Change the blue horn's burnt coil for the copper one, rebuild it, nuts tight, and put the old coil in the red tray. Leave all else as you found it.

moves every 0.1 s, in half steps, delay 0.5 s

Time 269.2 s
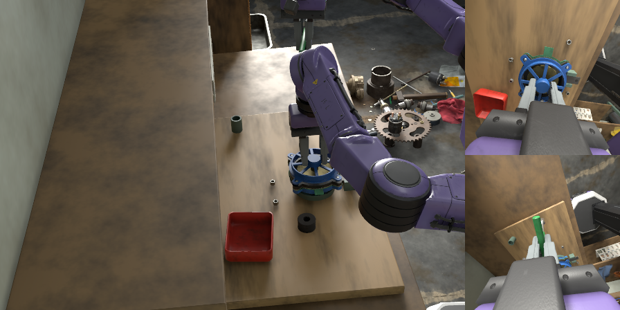C538 R523692594500600500598500483011e586676634 L523720526500600500600500506028e547673446

hold
hold
L502496498
L500480498
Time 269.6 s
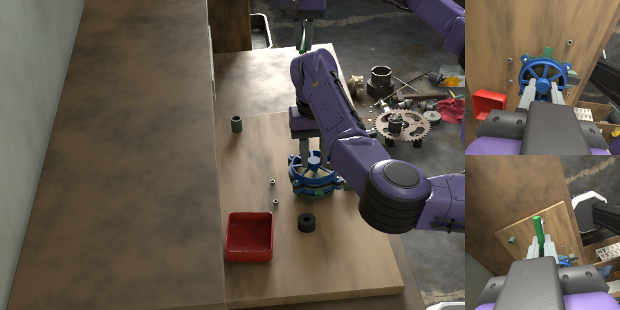C538 R523692594500600500598500483011e586676634 L523722526500600500600500506028e547674446

L496464499500498500500
L484462503500486500500e504480511
L475474505500474500478
L465488507500462500500
L459496508500458500500
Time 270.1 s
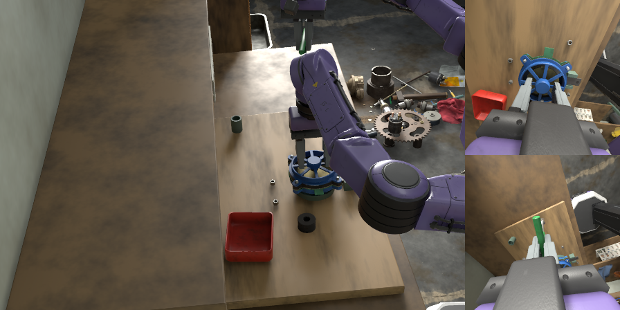C538 R523692594500600500598500483011e586676634 L523722526500600500600500506042e547674446

L457500509500458500500
L457500509502458500500e501498526
L457502509502458500500e501502526
L457504509500458500500e502504530
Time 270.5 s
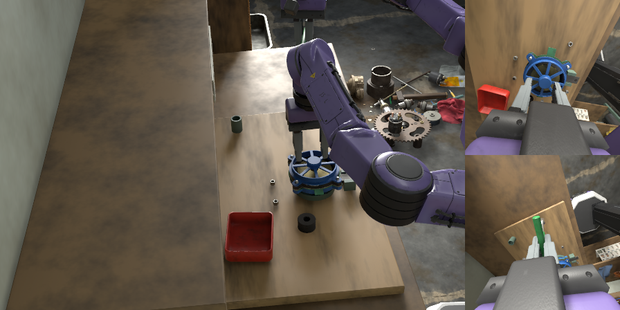C538 R523692594500600500598500483011e586676634 L521716526500600500599500512042e547671447

L457506509500458502500
L457510509500458502500
L459512508500458502500
L461516510500458500500
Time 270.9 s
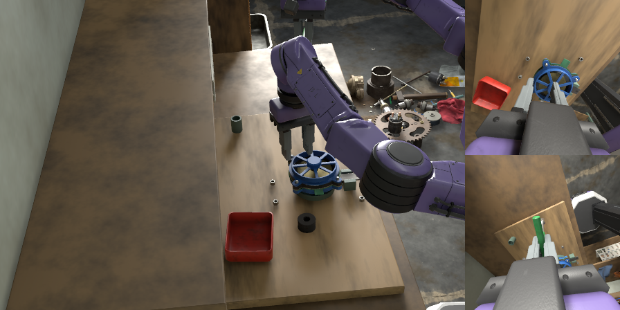C538 R523692594500600500598500483011e586676634 L514716528501600500593500537021e548669452

L471534506500462500500
L482556504500468500500e496528511
L492566502500476500500
L496560499500484502500
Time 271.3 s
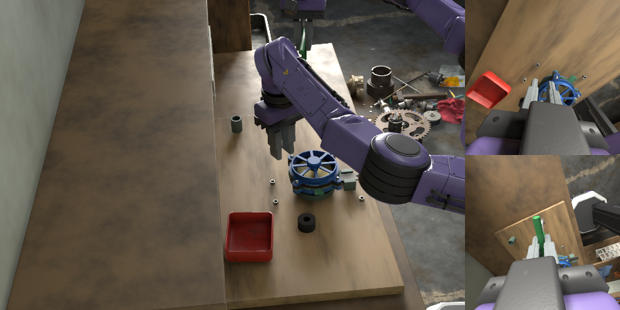C538 R523692594500600500598500483011e586675634 L506717529501600500580499560020e549669457

L500538500500490502500
hold
L502502500
hold
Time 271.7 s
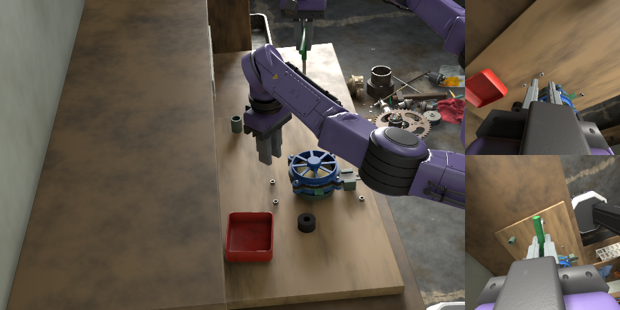C538 R523692594500600500598500483011e586675634 L501722531501600500564499577020e549671462

hold
hold
L500514500
L502526500
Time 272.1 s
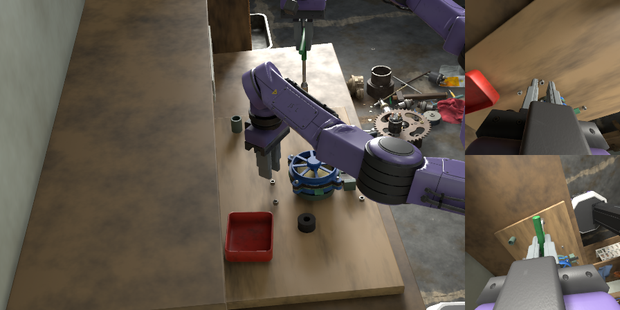C538 R523692594500600500598500483011e586675634 L500731531500600500558500582020e548675462

L502538500500502500500
L502536500
L500526500
hold
hold
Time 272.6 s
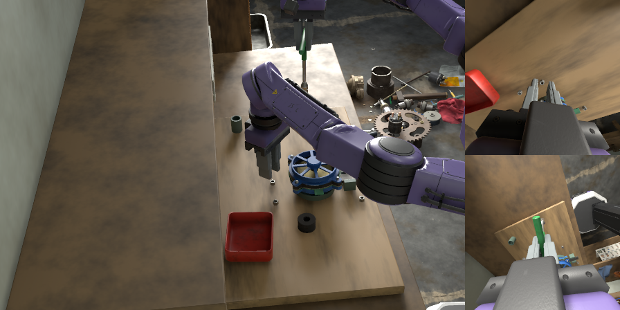C538 R523692594500600500598500483011e586675634 L500731531500600500558500582020e548675462

hold
L502500500500500500479
hold
hold
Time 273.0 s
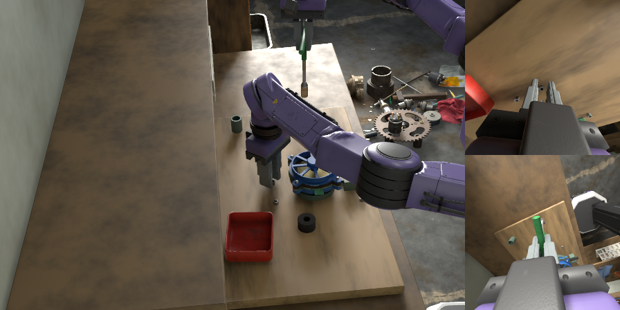C538 R523692594500600500598500483011e586675634 L500737531500600500559500581020e548677462

hold
L500496500
L500482500e502498498
L500466500e502492500
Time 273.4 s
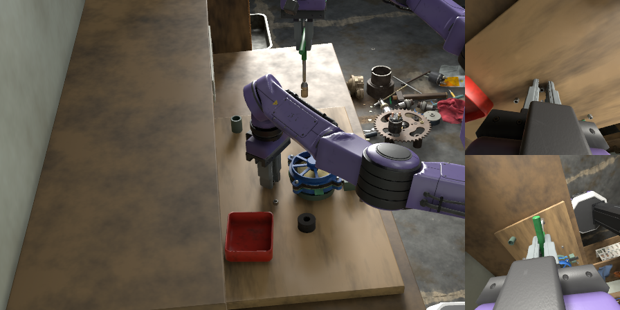C538 R523692594500600500598500483011e586675634 L500737531500600500559500581009e548677462

L500450498
L500442500
L502438500
L502438502
L507440503500498500500
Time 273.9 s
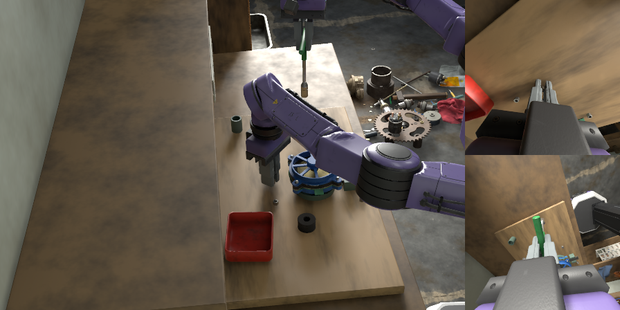C538 R523692594500600500598500483011e586676634 L500736531500600500559500581009e548677462

L516448507500496500500
L539466521500490500500e506480499
L559488531500486500500
L557512531500486500500
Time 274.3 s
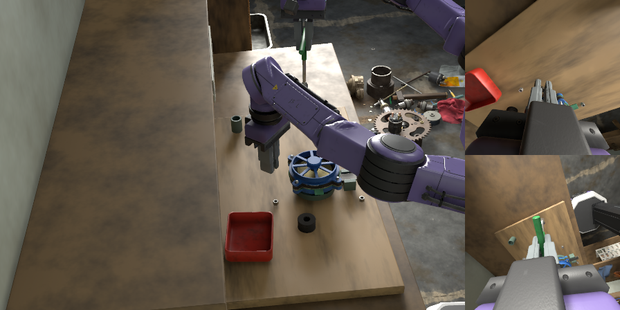C538 R523692594500600500598500483011e586676634 L500726531500600500559500581009e548673462

L539526521500488500500
L518524509
hold
L502502500
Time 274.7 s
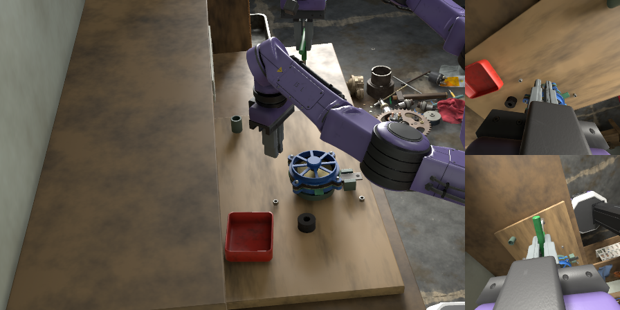C538 R523692594500600500598500483011e586676634 L504718533500600500556500583009e550668463

hold
hold
hold
L500504500
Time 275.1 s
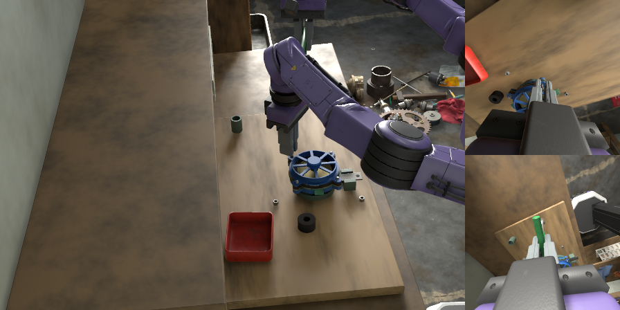C538 R523692594500600500598500483011e586676634 L511722537500600500550500587009e550667462

L500508500500498500500
L500512500
L500512500
hold
L502504500500504500500
L502502500500516500500
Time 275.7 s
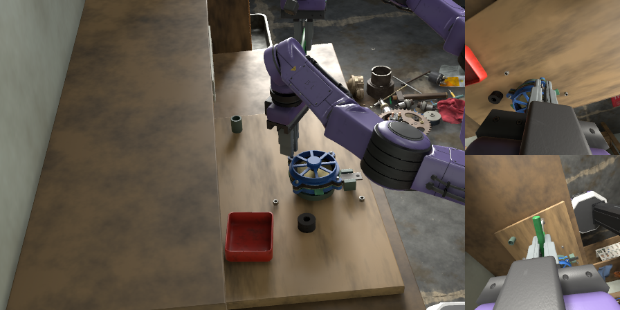C538 R523692594500600500598500483011e586676634 L511722537500600500550500587009e550667462

L502502500500530500500e496514499
L502502502500542500500
L502502502500546500500
L502502502500546500500
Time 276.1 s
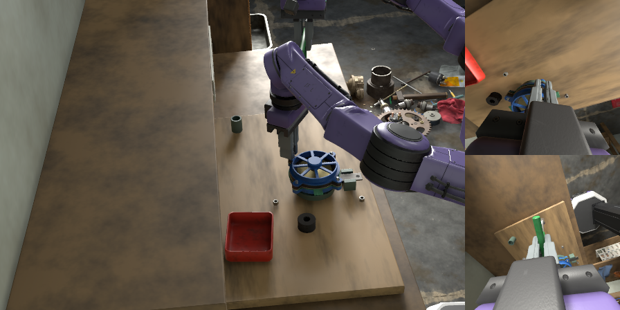C538 R523692594500600500598500483011e586676634 L511724537500600500549500587009e550668462

L502500502500544500500
L502500500500532500500
hold
hold
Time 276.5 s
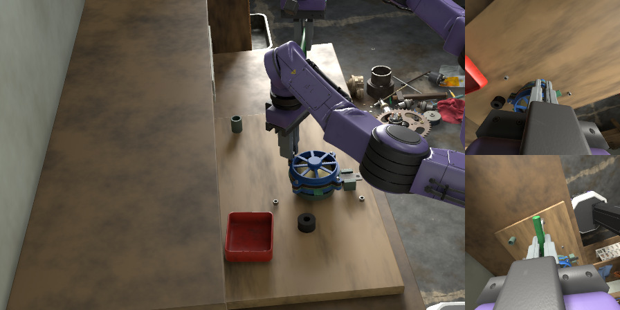C538 R523692594500600500598500483011e586676634 L511724537500600500561500579009e549669462

hold
L502502498500500500512
hold
hold
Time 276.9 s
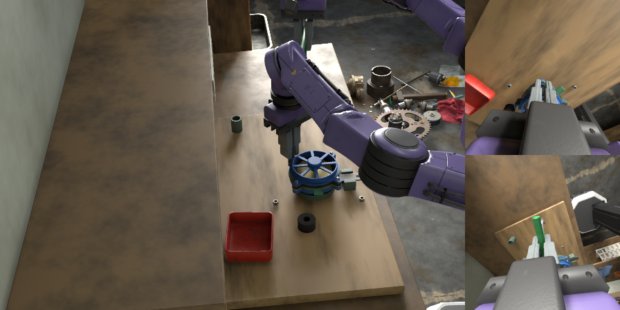C538 R523692594500600500598500483011e586676634 L511724537500600500579500561009e549671462

L500498500
L500496500e498506500
L500480500
L505464497
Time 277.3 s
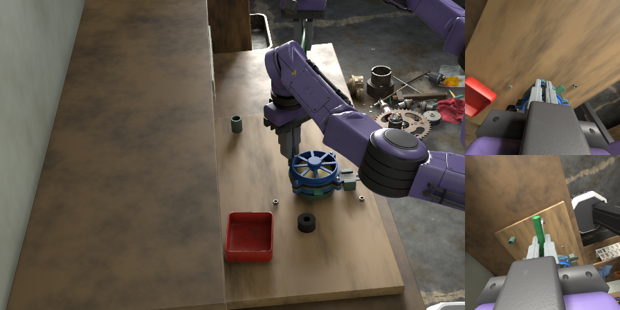C538 R523692594500600500598500483011e586676634 L511724537500600500581500559018e549671462

L527456482500494500500
L552458465500488500500
L577474448500484500500e502462418
L591486437500482500500e504466409
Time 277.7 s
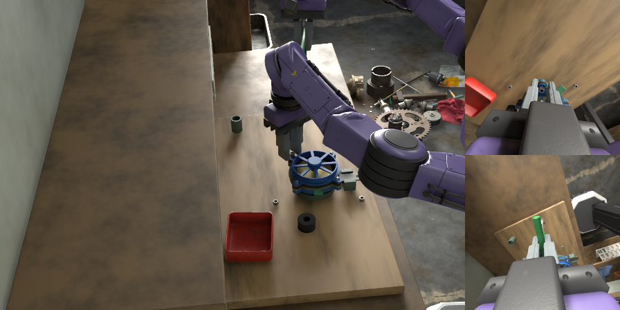C538 R523692594500600500598500483011e586676634 L511724537500600500581500559021e549671462

L599498433500480498500e508472409
L601504433500480498500e513472414
L601514433500480498500e517478419
L597524436500480498500e518484425
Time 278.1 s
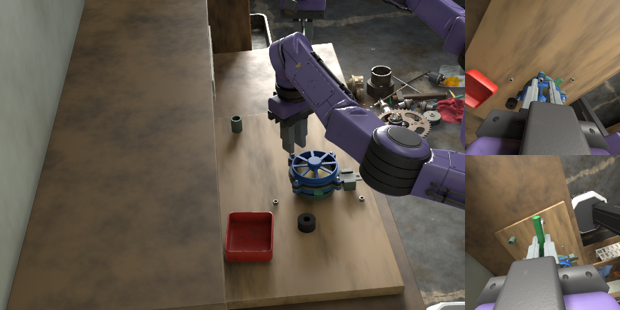C538 R523692594500600500598500483011e586676634 L515717535500600500579500561021e549667458

L583544445500480498500e513498440
L563562457499480496500e504512458
L538568474499484496500e496522478
L518560488500490498500e492524491
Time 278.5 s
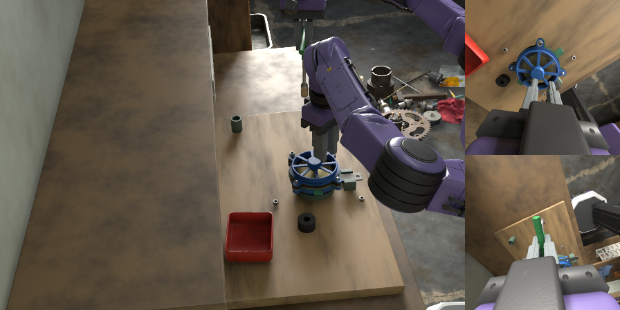C538 R523692594500600500598500483011e586676634 L529716526499600500572500569021e551661442

L507538496
hold
hold
hold
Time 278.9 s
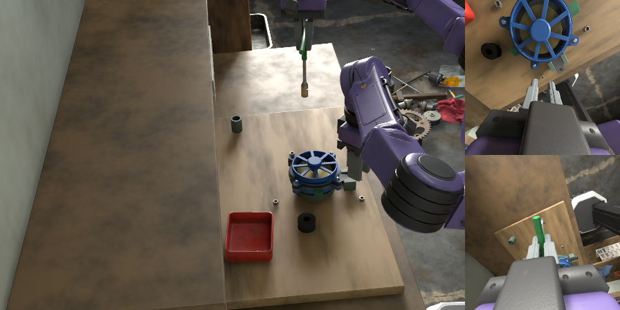C538 R523692594500600500598500483011e586676634 L546722514499600501563500578021e553660431

hold
L500514498
L500526498
L500538498
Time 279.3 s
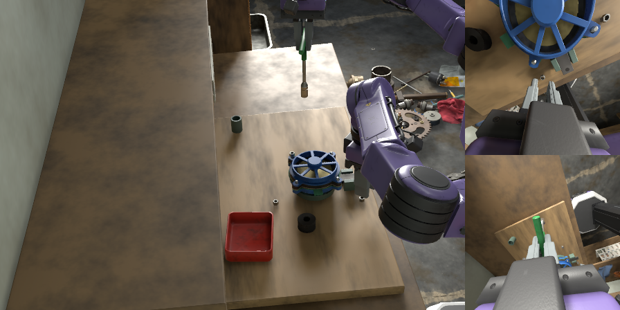C538 R523692594500600500598500483011e586676634 L548730513500600500559500581021e552663430

L500536500498502500500
L500526500
hold
hold
hold
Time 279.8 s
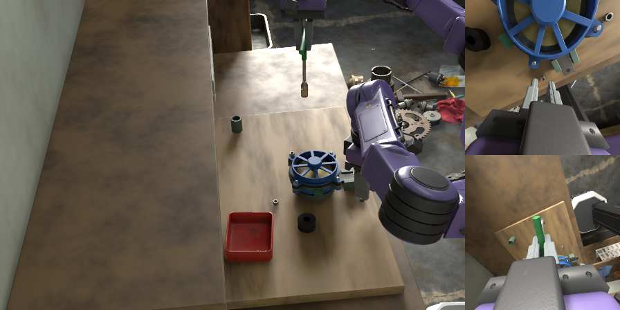C538 R523692594500600500598500483011e586676634 L548732513500600500559500581021e552664430

hold
hold
L500500500500500500479
hold
